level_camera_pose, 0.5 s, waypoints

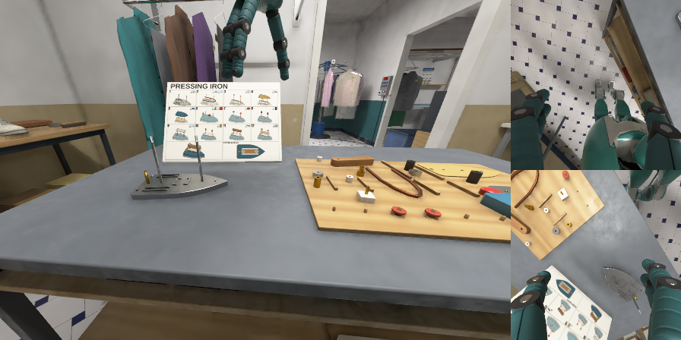R 13 -46 349, 4 100 2, -64 4 -76, 126, tips 0 -75 146, 12 74 147, -12 74 147. L -277 -97 -71, 0 100 0, 62 0 78, 126, tips 0 75 145, 12 -74 147, -12 -74 147. Base. Head -52 23. Camera 211, 0 39 92, 100 0 0
R503489337504600502436504424126t500500500i500500500m500500500 L431476232500600500562500578126t500500500i500500500m500500500 B500500500 E500500

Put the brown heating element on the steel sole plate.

R501491336500600500437500423126 E501500
